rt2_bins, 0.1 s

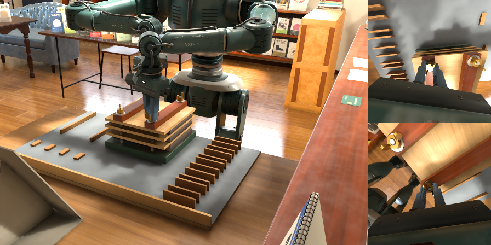R 346 -52 162, 0 -1 -100, 93 -37 0, 18. L 531 60 161, 0 0 -100, -33 -94 0, 18. Base. Camera 1404 590 603, -82 -40 -42, -44 90 2

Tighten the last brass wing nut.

0 128 128 128 128 128 85 254 128 128 128 128 128 100 255 128 128 128
